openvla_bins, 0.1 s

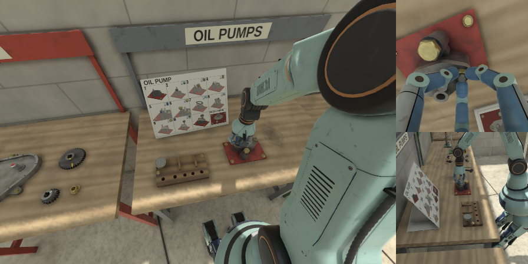R 186 44 665, 0 61 79, -77 -50 39, 12, tips 0 -14 146, 12 7 146, -11 7 145. Base. Camera 633, 0 -61 -79

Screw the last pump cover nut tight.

128 128 128 128 136 138 0 128 129 128 127 127 127 130 127 127 128 128 128
